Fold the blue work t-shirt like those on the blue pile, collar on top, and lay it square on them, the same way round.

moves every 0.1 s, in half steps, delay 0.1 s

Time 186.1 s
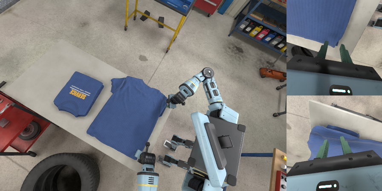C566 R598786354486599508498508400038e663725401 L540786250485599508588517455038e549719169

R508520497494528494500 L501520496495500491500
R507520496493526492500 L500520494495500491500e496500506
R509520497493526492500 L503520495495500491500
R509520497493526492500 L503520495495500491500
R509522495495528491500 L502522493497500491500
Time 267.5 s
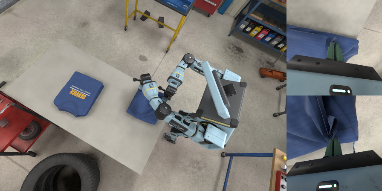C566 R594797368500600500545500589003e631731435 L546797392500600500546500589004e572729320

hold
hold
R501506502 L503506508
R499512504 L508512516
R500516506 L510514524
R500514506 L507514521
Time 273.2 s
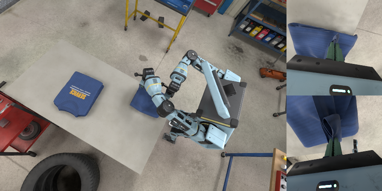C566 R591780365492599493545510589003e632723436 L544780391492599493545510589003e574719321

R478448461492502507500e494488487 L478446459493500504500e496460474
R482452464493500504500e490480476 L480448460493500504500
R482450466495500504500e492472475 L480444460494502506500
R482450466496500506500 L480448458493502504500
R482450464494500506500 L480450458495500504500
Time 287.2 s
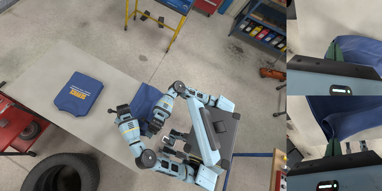C566 R551766286493599487545515588003e596717360 L502766307494599487545515588004e540710245

B500513500
B500508500
hold
hold
hold
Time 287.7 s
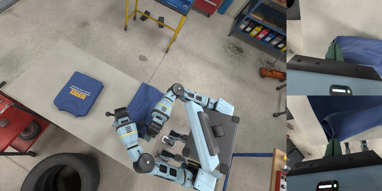C566 R549766282493599487545515588003e593717355 L500766303494599487545515588004e537710240

hold
hold
hold
hold
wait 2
R508520516507500496500 L508520516508500497500
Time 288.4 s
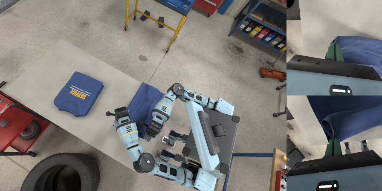C566 R549766282493599487545515588003e593717355 L500766303494599487545515588004e537710240

R518542534515500493500 L515542533515500493500
R520552542518500492500 L520552540518500490500
R520546540516500492500 L519546538516500492500
R512528523509500495500 L511528521511500496500
R505510509503500497500
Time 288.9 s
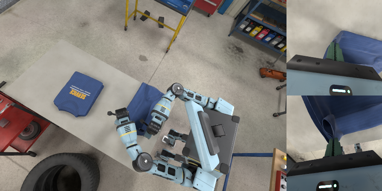C566 R554777291499600499546501589003e594720357 L504777311500600499546501589004e536717241

L500500500
hold
hold
B500502500
B500506500
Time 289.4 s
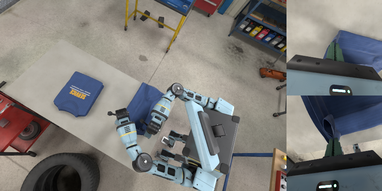C566 R554777291500600500546500589003e594720357 L504777311500600500546500589004e536717240

B500512500
B500519500
B500524500
B501528499
B501532499
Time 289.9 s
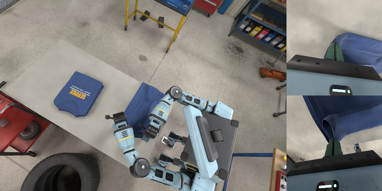C566 R550777283500600499546500589003e590720351 L500777303500600500546500589004e532717234

B501534499
B500536500
B500536500
B500535500
B501533499
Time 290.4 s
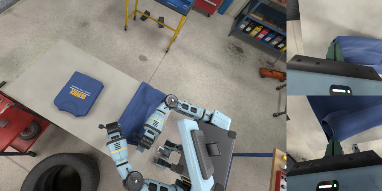C566 R541777266500600500546500589003e582720335 L491777287500600500546500589004e524717218

B501531499
B500527499
B500522500
B500517500
B500512500
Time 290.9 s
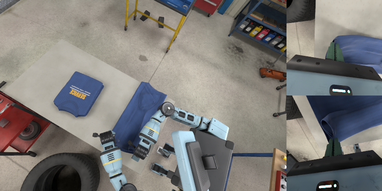C566 R534777253500600500546500589003e575720321 L484777274500600500546500589004e516717204

hold
hold
hold
hold
hold
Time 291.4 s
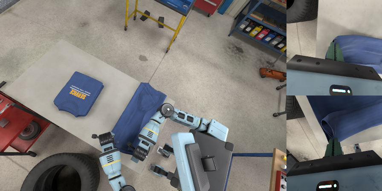C566 R533777252500600499546500589003e573720318 L484777273500600500546500589004e515717201

hold
hold
R513496525 L513496525
R525492549 L525492551
R529490562 L532490563
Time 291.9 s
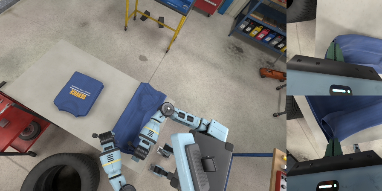C566 R535776257500600500546500589003e576720324 L486776277500600500546500589004e516717206

R529490562 L529492562
R529490560 L526492559500498500500
R527492554502498499500 L527492554
R518494534 L518494536
hold
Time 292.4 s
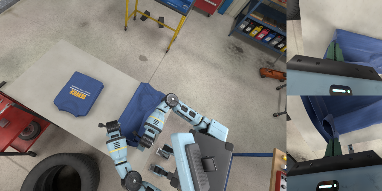C566 R542774271500600500545500589003e582719336 L493774291500600500546500589004e521718218

R500500500 L497500499502500499500
hold
hold
B500502500
B500507500
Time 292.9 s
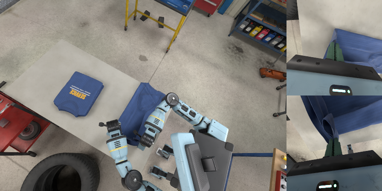C566 R542774271500600500545500589003e583719337 L493774292500600500545500589004e522718220

B500514500
B499521501
B499527501
B499531501
B499533501
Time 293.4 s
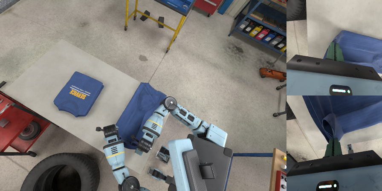C566 R538774262500600500545500589003e579719330 L488774282500600500545500589004e518718212

L500500500 B499534501
B499534501
B499532501
B499529501
B499525500
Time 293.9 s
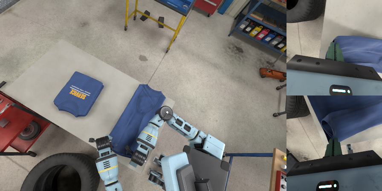C566 R530774245500600500545500589003e571719313 L481774265500600500545500589004e511718195

B500519500
B500513500
hold
hold
hold
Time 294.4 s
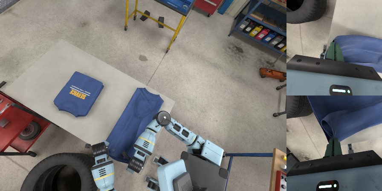C566 R527774238500600500545500589003e567719305 L477774258500600501545499589004e507718187

hold
hold
hold
hold
hold
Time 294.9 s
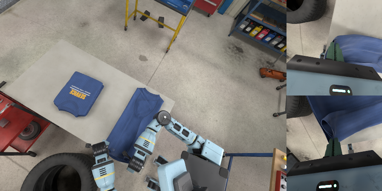C566 R527774239500600500545500589003e567719305 L477774259500600500545500589004e507718187

hold
R493524492 L496524493
R489546485 L489546487
R485558482 L485558482
R485556482500502500500 L484556482
R487556481 L486556484
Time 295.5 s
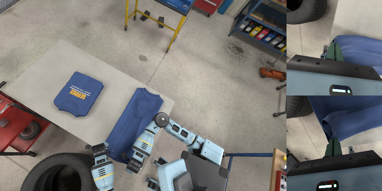C566 R525782236500600500545500589003e565723302 L476782257500600500545500589004e505722185

R488554483 L488556483
R489552487 L489554487
R490550491 L493550492
R493550492 L494550496498502501500
R495546491501500502510 L494546494498502501510
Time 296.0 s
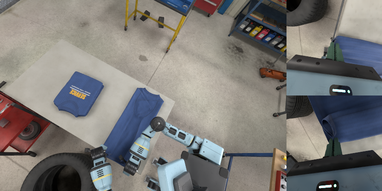C566 R522796232501600500545499589003e562732297 L473796253501600501545499589004e504729183

R495530491 L495530491500500500500
R494510487502500499518 L494510487504500499516
R493500485 L494500487504500499500
R493500485503500497514 L494500487504500499514
R494500487 L494500487
